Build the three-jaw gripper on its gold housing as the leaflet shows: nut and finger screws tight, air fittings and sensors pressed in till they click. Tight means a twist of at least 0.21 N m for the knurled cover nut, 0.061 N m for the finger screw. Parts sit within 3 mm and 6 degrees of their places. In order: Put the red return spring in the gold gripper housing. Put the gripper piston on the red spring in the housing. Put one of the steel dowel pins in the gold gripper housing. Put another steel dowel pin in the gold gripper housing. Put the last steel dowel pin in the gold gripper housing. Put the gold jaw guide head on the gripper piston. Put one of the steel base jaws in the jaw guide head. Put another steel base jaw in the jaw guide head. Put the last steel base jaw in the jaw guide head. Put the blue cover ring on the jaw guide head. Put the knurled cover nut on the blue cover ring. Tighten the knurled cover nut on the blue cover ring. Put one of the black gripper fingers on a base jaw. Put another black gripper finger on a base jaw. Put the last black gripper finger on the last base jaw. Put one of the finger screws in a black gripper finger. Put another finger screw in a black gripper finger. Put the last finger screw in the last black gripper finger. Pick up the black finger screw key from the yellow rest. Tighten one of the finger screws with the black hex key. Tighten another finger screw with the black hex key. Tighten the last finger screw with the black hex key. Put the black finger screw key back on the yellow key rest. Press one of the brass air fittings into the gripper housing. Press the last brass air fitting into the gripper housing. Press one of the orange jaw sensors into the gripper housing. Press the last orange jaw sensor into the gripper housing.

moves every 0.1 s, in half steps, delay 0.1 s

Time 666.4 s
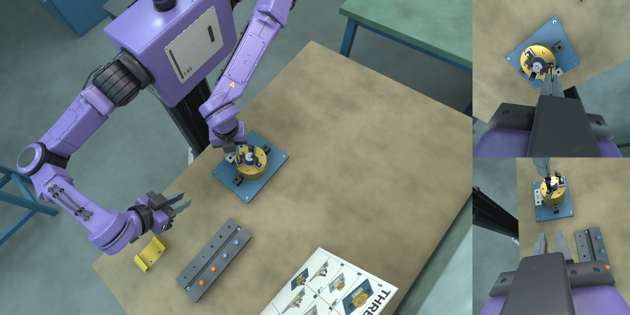C564 R438680305548570552574500433020e345652326 L471686340501600500400501505003e513609410

L500502500500634500500e527556492
L497502501500634500500
L497502501500634500500e524556497
L499502502499634502500
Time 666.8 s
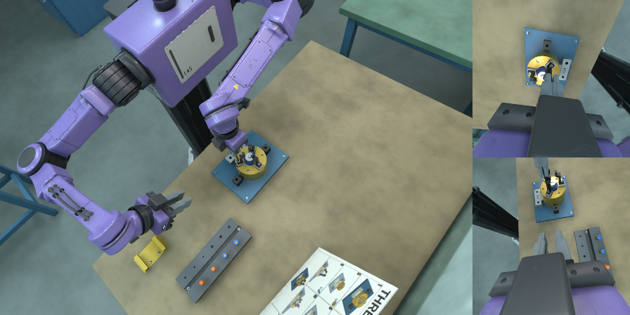C564 R438680305548570552574500433020e345652326 L471686340501600500436500577003e518618409

L499502502501632503500e516558494
L499502502501632503500
L497502501500634500500e511558498
L497502501500634500500
